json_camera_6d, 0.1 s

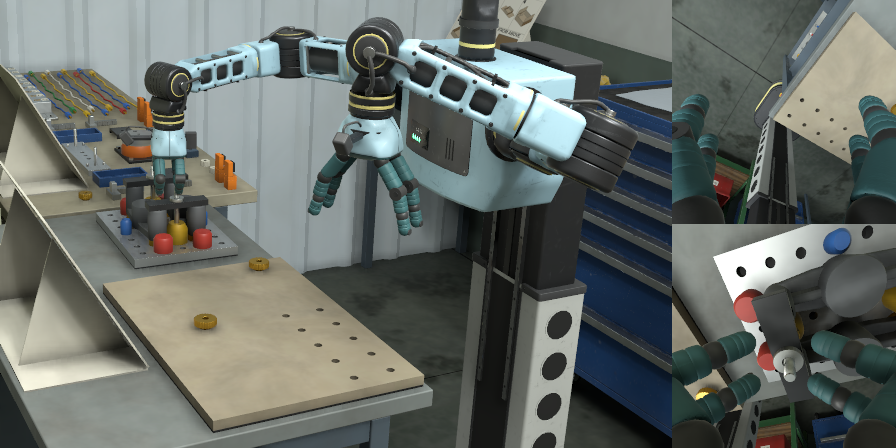R -323 -58 2159, -5 94 34, -20 -35 92, 35, tips 18 -26 110, 19 26 110, -19 26 110, -19 -26 110. L 39 -16 1485, -5 94 35, -88 -20 42, 112, tips 19 66 131, 19 -66 131, -19 -66 131, -19 66 131. Base. Camera 831, 5 -94 -35
{"right": {"position": [-0.323, -0.058, 2.159], "rotation": [-0.979, 0.021, -0.202, -0.196, -0.345, 0.918], "gripper": 0.035, "thumb": [0.018, -0.026, 0.110], "index": [0.019, 0.026, 0.110], "middle": [-0.019, 0.026, 0.110], "ring": [-0.019, -0.026, 0.110]}, "left": {"position": [0.039, -0.016, 1.485], "rotation": [-0.466, 0.286, -0.837, -0.883, -0.201, 0.423], "gripper": 0.112, "thumb": [0.019, 0.066, 0.131], "index": [0.019, -0.066, 0.131], "middle": [-0.019, -0.066, 0.131], "ring": [-0.019, 0.066, 0.131]}, "base": [0.000, 0.000, 0.000]}

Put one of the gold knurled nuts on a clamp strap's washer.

{"right": {"position": [-0.277, -0.062, 2.128], "rotation": [-0.978, 0.025, -0.209, -0.205, -0.345, 0.916], "gripper": 0.036, "thumb": [0.018, -0.026, 0.111], "index": [0.019, 0.025, 0.111], "middle": [-0.019, 0.025, 0.110], "ring": [-0.019, -0.026, 0.111]}, "left": {"position": [0.039, -0.016, 1.485], "rotation": [-0.466, 0.286, -0.837, -0.883, -0.202, 0.423], "gripper": 0.112, "thumb": [0.019, 0.066, 0.131], "index": [0.019, -0.066, 0.131], "middle": [-0.019, -0.066, 0.131], "ring": [-0.019, 0.066, 0.131]}, "base": [0.000, 0.000, 0.000]}
